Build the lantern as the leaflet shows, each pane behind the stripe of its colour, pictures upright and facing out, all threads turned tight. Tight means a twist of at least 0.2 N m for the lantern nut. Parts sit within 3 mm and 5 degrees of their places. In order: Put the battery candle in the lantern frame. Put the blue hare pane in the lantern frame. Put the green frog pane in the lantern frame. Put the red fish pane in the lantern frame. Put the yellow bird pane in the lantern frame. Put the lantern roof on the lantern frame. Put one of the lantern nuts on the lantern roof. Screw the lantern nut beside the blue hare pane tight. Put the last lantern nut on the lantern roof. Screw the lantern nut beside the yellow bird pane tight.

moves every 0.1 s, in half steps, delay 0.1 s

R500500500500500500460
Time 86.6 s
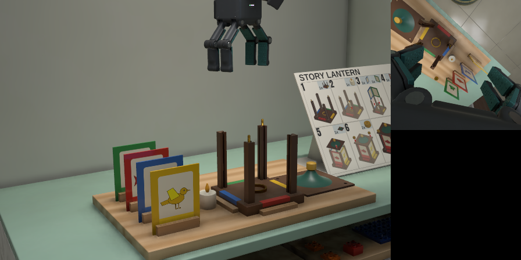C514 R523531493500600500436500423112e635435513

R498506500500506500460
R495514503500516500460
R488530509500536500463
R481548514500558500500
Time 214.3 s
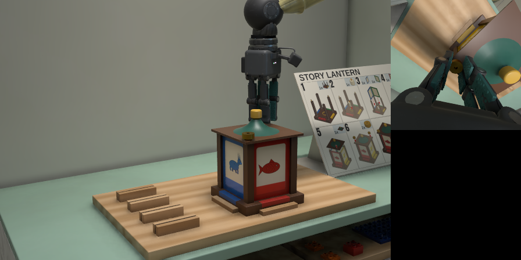C514 R540563535500600500427500432022e650462556

R498500498500612500500e487448448
R498500498500614500500
R498500498500612500500e480446437
R498500498500612500500
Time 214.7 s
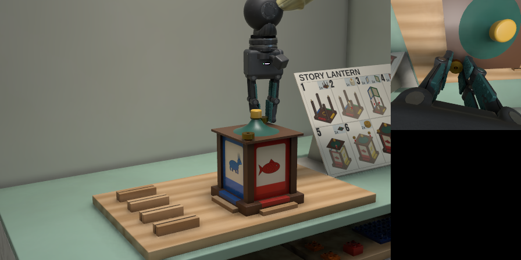C514 R540563535500600500400500508022e647451544

R498500498500614500500e474450426
R498500498502612500500
R498500498502612498500e468454417
R498500498502610498500
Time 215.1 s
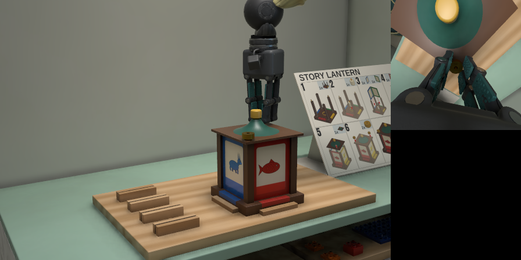C514 R540562535500600499440501580022e641441528

R498500498500612500500e462462410
R498500498502586500512
R498500498502542500500
hold
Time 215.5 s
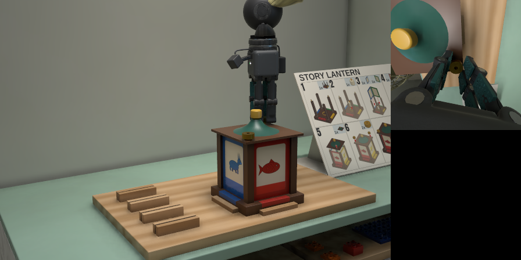C514 R540563535500600499496501600034e635435513

hold
hold
hold
R500500498500456500500e519514541
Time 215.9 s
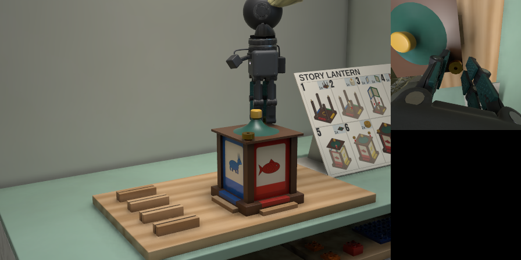C514 R540562535500600500496500600034e635435513

R500498500500412500500
R501498504500394500500e537536588
R500498500500392500500
R499500496500392500500e532546583
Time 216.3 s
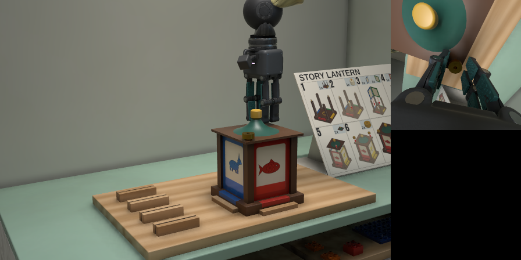C514 R540562535500600500431500572034e642442530

R500500498500394500500
R500500500498394500500e524550575
R500500500500394500500e522552573
R500502498500394500500
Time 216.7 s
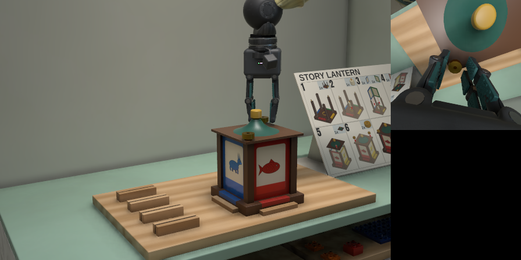C514 R540562535500600500400500501034e647452546

R500502498500394500500e514552558
R500500498500392500500
R500500500500392500500e510552549
R500500498500392500500e508554547
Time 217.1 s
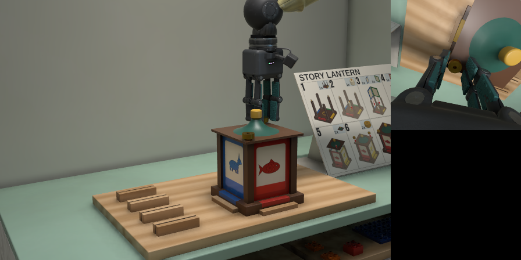C514 R540562535500600500430500429034e650463557

R500500498500394500500
R500500498500392500500e506548538
R502500498500392500500
R500502500500394500500e503546532
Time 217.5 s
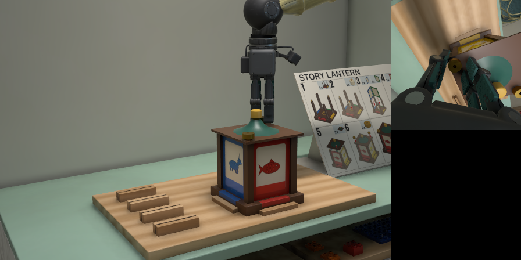C514 R540562534500600500502500400034e652473565

R500500498500394500500e500546531
R500500498500394500500
R502500500500392500500e501540524
R502500500500392500500
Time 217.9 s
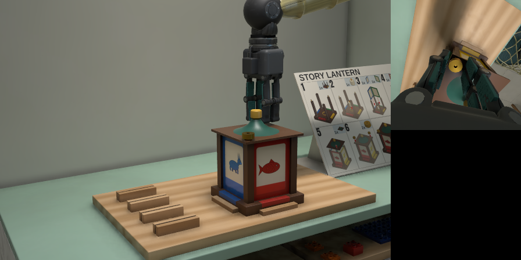C514 R540562534500600499573499432034e652482571

R500502500502394500500e500538520
R500500498500392500500
R500500498500400500500e500534518
R500500500500438500500
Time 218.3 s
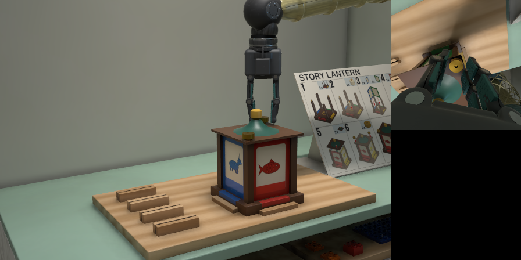C514 R540562534500600500600500503034e652490575

R500500500500478500500
hold
R500500498500500500479
R500500500
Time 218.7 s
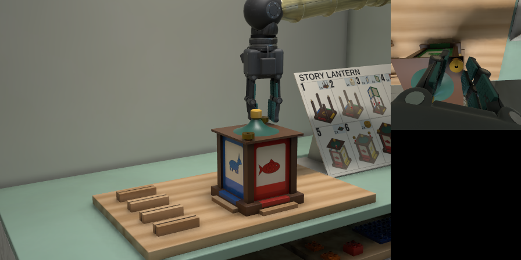C514 R540562534500600500599500513034e652491576

hold
hold
hold
hold
R500500498500544500500
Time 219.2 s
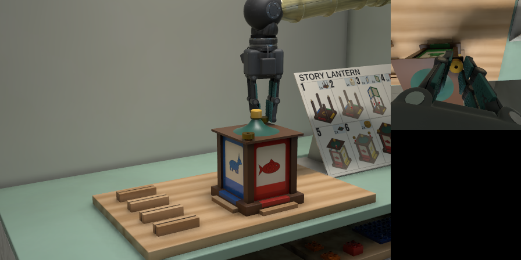C514 R540563535501600500599500513023e652491576

R499500496500586500500e501474487
R499500496500604500500
R499500496500604500500e500468482
R499500496500604500500
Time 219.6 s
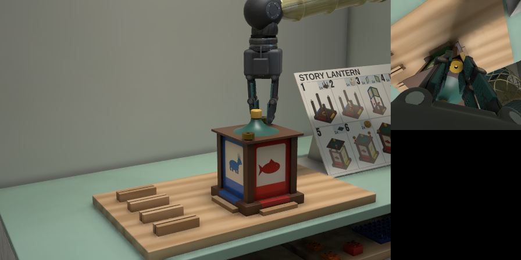C514 R540563535500600499589500454023e652484572

R499500496500604500500e497464478
R499500496500604500500
R499500496500604500500e497462474
R499500496500604500500
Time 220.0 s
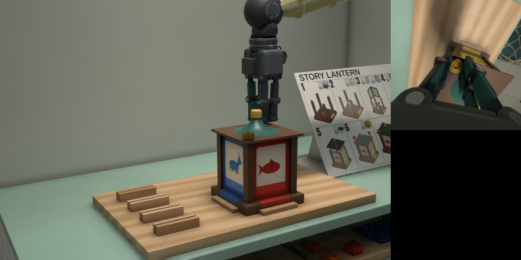C514 R540563535500600500532500405023e652476567

R499500496500606498500e494458471
R499500496500606498500
R499500496500604500500e493456465
R499500496500602500500
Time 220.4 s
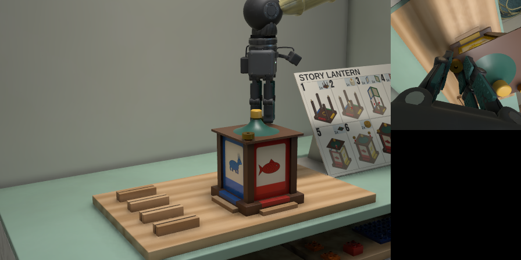C514 R540563535500600500456500410023e651467560

R497500497500604500500e491454457
R497500497500604500500
R497500497500604500500e485450450
R497500497500606500500
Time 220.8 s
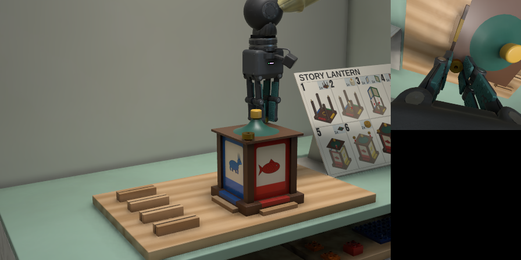C514 R540562535500600500406500467023e649457551

R497500497500604500500e481450441
R497500497500604500500e481454439
R498500498500606500500
R497500497502606500500e474452424
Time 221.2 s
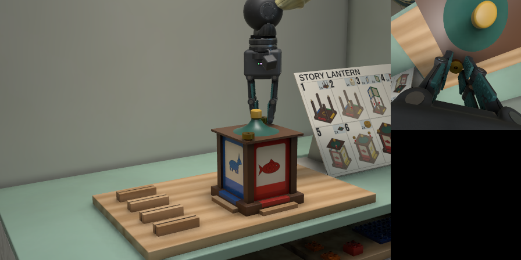C514 R540563535500600499409501541023e645446538

R497500497502608500500
R498500498500610500500e468458417
R498498498500600500510
R498498498500562500500e479480451
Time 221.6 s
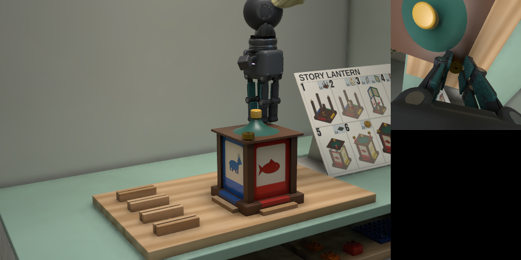C514 R540563535500600499465501594024e638438521

hold
hold
hold
hold
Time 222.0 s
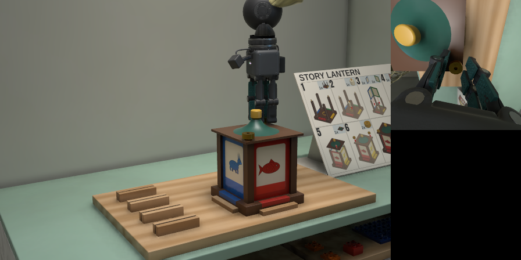C514 R540562535500600499482501598033e638437519

R500486498e497490478
R500468500e500480461
R500444498e515478466
R500426498500500500536e528480478
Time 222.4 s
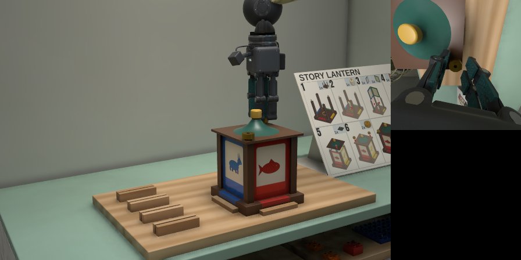C514 R540558535500600499482501598033e639434513

R502418502e533482483
R500420500e532484485
R500438498e522488489
R500460498e513492493
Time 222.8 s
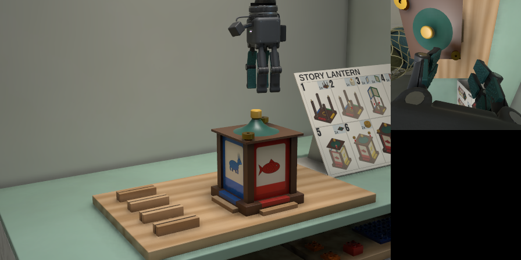C514 R540541535500600499482501598069e645430510

R498482500e505498497
hold
hold
hold
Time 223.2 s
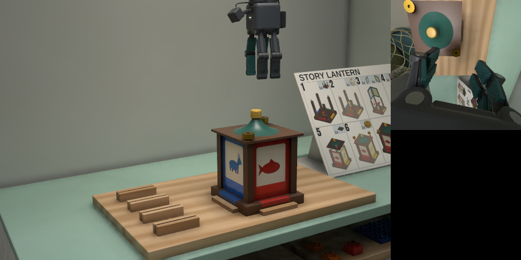C514 R540537535500600499482501598069e646430510

hold
hold
hold
hold
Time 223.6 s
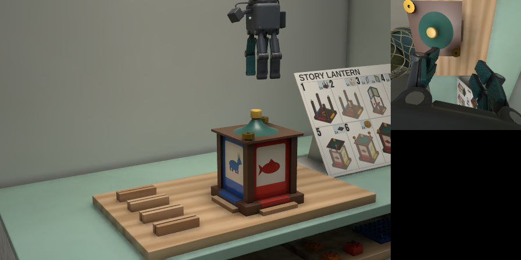C514 R540538535500600499482501598069e646430510

hold
hold
hold
hold
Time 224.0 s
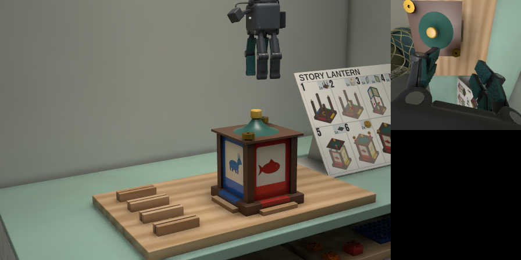C514 R540538535500600499482501598069e646430510

done
